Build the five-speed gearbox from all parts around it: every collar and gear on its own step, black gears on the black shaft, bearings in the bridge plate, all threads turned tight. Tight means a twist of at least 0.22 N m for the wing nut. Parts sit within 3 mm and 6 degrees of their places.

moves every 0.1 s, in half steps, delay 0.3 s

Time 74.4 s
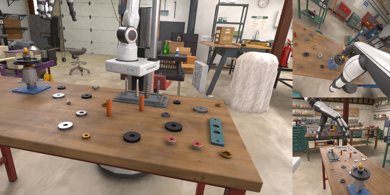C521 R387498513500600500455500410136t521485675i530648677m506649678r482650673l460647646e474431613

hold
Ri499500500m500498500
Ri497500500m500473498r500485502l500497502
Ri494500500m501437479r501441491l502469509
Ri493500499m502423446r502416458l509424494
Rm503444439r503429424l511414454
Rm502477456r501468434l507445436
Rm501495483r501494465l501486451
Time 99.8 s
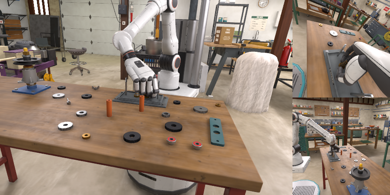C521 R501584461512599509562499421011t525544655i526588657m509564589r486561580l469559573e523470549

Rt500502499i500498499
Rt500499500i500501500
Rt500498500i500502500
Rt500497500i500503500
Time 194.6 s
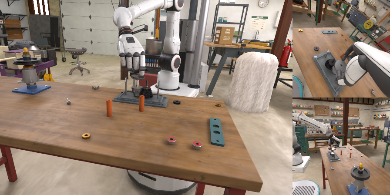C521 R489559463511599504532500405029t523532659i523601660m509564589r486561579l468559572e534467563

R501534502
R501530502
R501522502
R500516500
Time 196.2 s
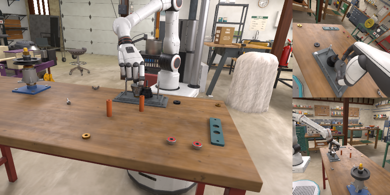C521 R489569463511599504532500405030t522532660i523601661m509564589r486561579l469559572e532468561

Rt500498504i500501504
Rt499499503i500500503
Rt500500501i500499500
Rt500500499
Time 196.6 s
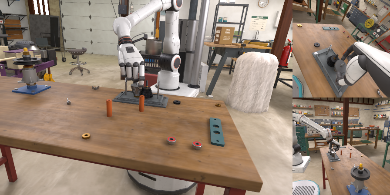C521 R489570463511599504532500405036t521528666i521606668m509564589r486561579l469559572e532468561

hold
Rt500500499i500499499
hold
R500496500
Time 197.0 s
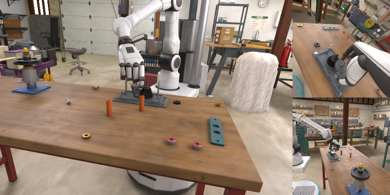C521 R489570463511599504532500405036t521527668i521606669m509564589r486561579l469559572e532468561

R501486502
R501474502500502500500t501500495i500502500m500497517r500496514l501496512
R504454501500510500500t503506487i500503500
R515440500501518502500t503510488
R544446499499528504500t500505499i500496498m500501503
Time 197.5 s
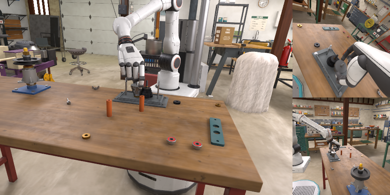C521 R489568463511599504531500405036t521527667i521605668m509564589r486561580l469559572e533468562

R573466498500534506500t500507503i502485494m500501497r500501498l501501498
R587486496500532506500t500498499i501496492m500501500r500500501l501500501
R583500497499528504500i502496491m500500501
R577510497499528503500i501498494
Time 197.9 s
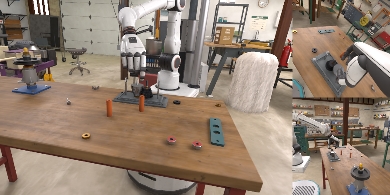C521 R498557463509600502512501401024t523536659i522601666m509562605r486557593l470556584e543468574

R568512497499526503500t500499499i500499497
R564514497501524502500t500501500i500498499
R561516495501522502500t501504500
R560520496499522503500t501508498i501493498m500500499r500500498l500500498
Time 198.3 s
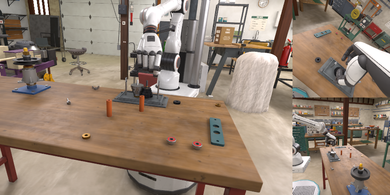C521 R513558462506600501493502400024t523534655i524597657m509562605r486557594l470555585e546471588

R556522497499522503500t500501500i500499500m500500499r500500499l500500499
R556526497498522501500t500502499i500497499
R549534495500524500500t500499501i500502501m500500501r500500501l500500501
R543544497501526502500i500501500
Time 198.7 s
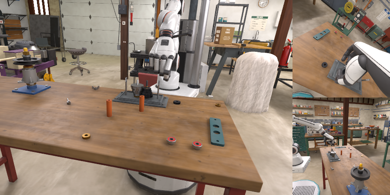C521 R526562461504600501476501403017t524539654i524593656m509562605r486557593l470555584e540472594

R539548496501526502500
R527544498499524503500
R512538498499522503500
R504522499499514503500
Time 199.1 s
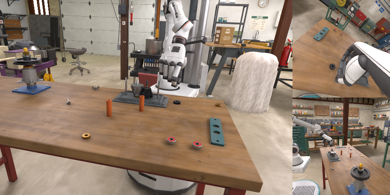C521 R536570460502600500459501409018t524539655i524595656m509562605r486557594l470555585e534470588

R500508500
hold
hold
R492516494
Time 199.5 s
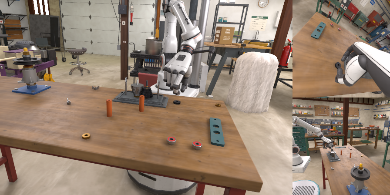C521 R539577460499600500448499415018t524539655i524595656m509562605r486557594l470555585e533469583

R487532485
R487546485502500499500
R491548490
R494536495
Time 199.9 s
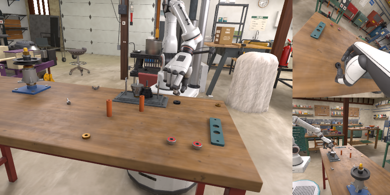C521 R538579459499600500448499415018t524539655i524595656m509562605r486557594l470555585e534469580

R497522499
R498508501
R499504503
hold
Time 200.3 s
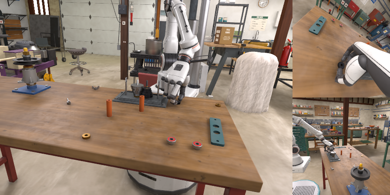C521 R536588457500600501448500415018t524539655i524594655m509562605r486557594l470555585e535468573

Ri500501501
Ri499501502
R499502503
R499498503t500503500i500499501
Rt500505500i500496501
Ri500495500
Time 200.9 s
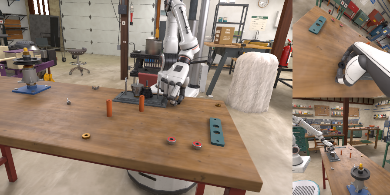C521 R536588457500600500447500415018t524538655i524594656m509562605r486557594l470555585e535468573

Rt500503500i500495500
Rt500498500i500499500
Rt501502498i501496498m500500498r500500498l501500498
Rt501506497i501493497m500499495r500500496l501501496
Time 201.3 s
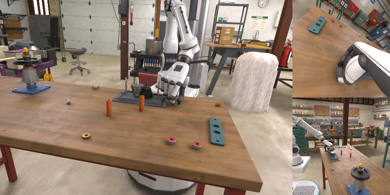C521 R536588457500600500448500415013t524542655i524591657m509562605r486557594l470555585e535468574

Rt501509496i502491496r500500496
Rm500500495r500500496l501501496
Rt501510497i502491497m500500495r500500496l501501496
Ri501491497r500500496
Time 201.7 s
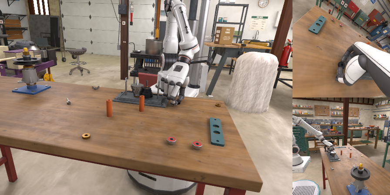C521 R536588457500600500447500415011t525543654i525589656m509561601r486557590l470556581e535468574

Rm500500496r500501496l500501497
Rm500500496r500501496l500500497
R498498501
R498490501m500501496r499501496l500501497
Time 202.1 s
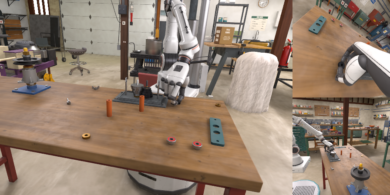C521 R536588457500600500448500415010t525543654i525589656m509561596r486557586l470557577e535468574

R500476500
R501454502500494500500
R499432503500490500500m500502498r500502499l500501499
R496410501499484498500
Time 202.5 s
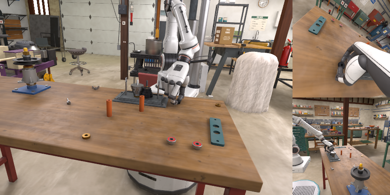C521 R536586457500600500448500415011t525543654i525589656m509562591r486558581l469558573e535468575

R496400501500482500500
R494396502500480500500r499502499
R492396502502480499500
R490396501502480499500
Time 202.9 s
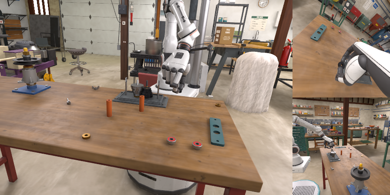C521 R536568457500600499457499410012t525543654i525589656m509564589r486560580l469559573e534470587

R486396502502480499500
R480404502502480499500
R471420503502480499500
R459458504500480500500
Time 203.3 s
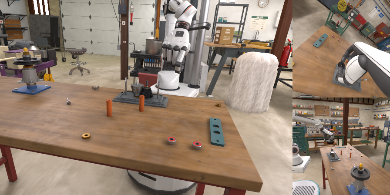C521 R534546457500600500471500404012t525543654i525589656m509564589r485561580l469559572e536472594

R447498506500480500500
R431530507500482500500
R418548507500482500500
R411556509500480500500
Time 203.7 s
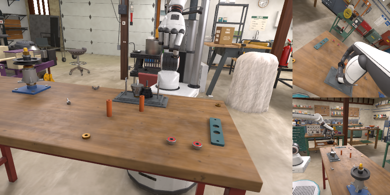C521 R526536458500600500487500401012t525543654i525589656m509564589r485561580l469559572e541472594

R413560511500480500500
R427564508501480502500
R444570507501480502500
R468562504501484502500
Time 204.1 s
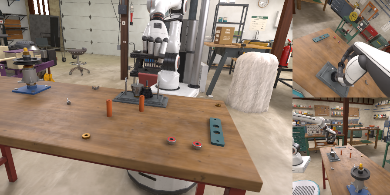C521 R508547460501600500501500400012t525543654i525589656m509564589r485561580l469559572e546470585

R486546502499488503500
R499524503
R501506502
hold
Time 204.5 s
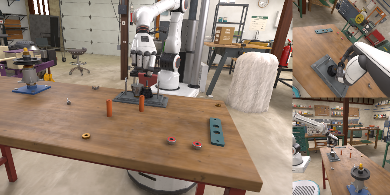C521 R500560460500600500514500401012t525543654i525589656m509564589r485561580l469559572e543468576

hold
R499500503
R499504504
R499508504
R501514502
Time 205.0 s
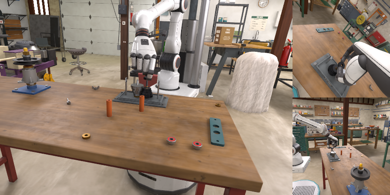C521 R500561461500600500514500401012t525543654i525589656m509564589r485561580l469559572e544468577

R500526500
R500534500
R498530501
R501524502
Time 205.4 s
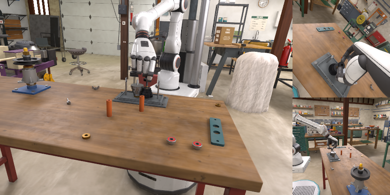C521 R500565461500600500514500401012t525543654i525589656m509564589r485561580l469559572e543468576

R501518502
R501512502
R498506501
hold
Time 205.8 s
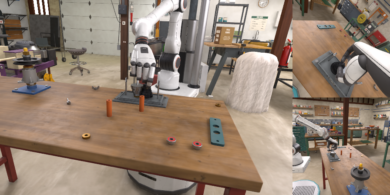C521 R500571461500600500514500401012t525543654i525589656m509564589r485561580l469559572e542468574

hold
R501498502
Rt500507498i501493497
Rt500502499i500497499
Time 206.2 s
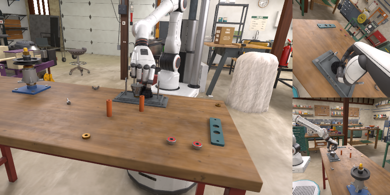C521 R500572461500600500514500401012t525543654i525589656m509564589r485561580l469559572e542468573

Rt500499500i500501500
Rt500499500
Rt500498500i500502500
Rt500498500i500502500
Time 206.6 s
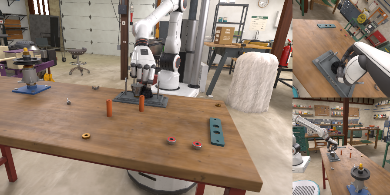C521 R500572461500600500514500401013t524542654i525590656m509564589r485561580l469559572e542468574

Rt500497500i500503500
Rt500498500
Rt500499500m500498507r500497504l501497504
R500500500m500499508r500497509l500498504
Rm500500508r500498506l501497508
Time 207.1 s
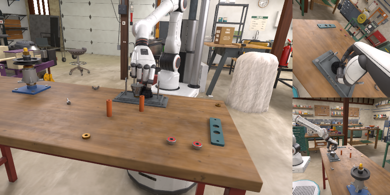C521 R500572461500600500514500401018t524539654i525593657m509564589r485561580l469559572e542468574

Rm500500509r500499504
R499496503r500500503l501500503
R499484503m500499506l501500503
R500470500i500499500r500500506l501500504
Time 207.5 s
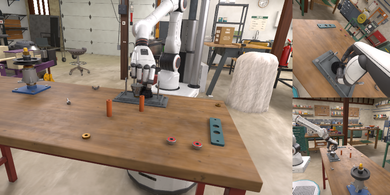C521 R500572461500600500514500401018t524539654i525594657m509563599r486558587l469556580e542468574

R502454499500502500500t500503499i500497499m500500501r500499504l501500503
R509444495502504499500t500501500i500499500m500500501r500499503l500500502
R532456482502506499500r500500501
R559474467500508500500
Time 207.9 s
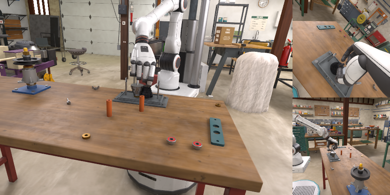C521 R500564461500600500513500401015t524540654i525592656m509562605r486557593l470556584e543468576

R580492462500510500500
R592498460498510501500
R600504464497510499500
R602508470497510499500
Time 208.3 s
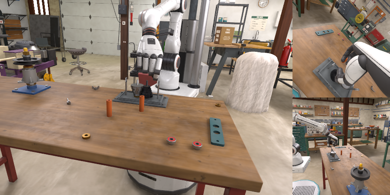C521 R512560455500600501507501400016t524540654i525593657m509562605r486557594l469556585e542469579

R603510480497510499500
R605512488499510498500
R603514495499508498500
R605516500497508499500
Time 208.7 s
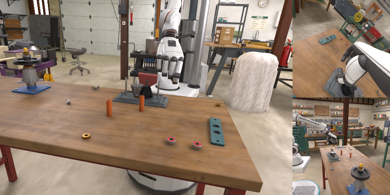C521 R533561448499600500499500400016t524540654i525593657m509562605r486557594l469556585e538469580

R604516511497510497500
R602518518499510496500
R601522527501510497500
R598526532501510497500
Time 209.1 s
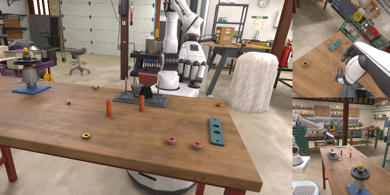C521 R556565448499600500492500400016t524540654i525593657m509562605r486557594l469556585e534468578

R591532534499510496500
R578536534499510496500
R553538527501508497500
R528532516501506497500
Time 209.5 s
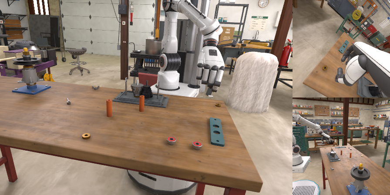C521 R577570454499600499485499401016t524540654i525593657m509562605r486557594l469556585e533468573

R511520507
hold
hold
hold
